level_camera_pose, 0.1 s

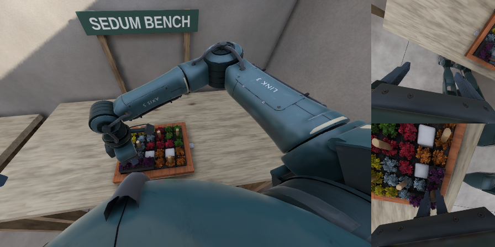R -185 412 201, 0 100 -1, 54 -1 -84, 13. L -435 261 61, 0 100 0, 94 0 34, 110. Base. Head -20 48. Camera 1356, 0 74 67, 100 0 0
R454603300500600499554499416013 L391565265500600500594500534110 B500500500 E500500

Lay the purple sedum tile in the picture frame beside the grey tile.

R454606300500600499554499416000
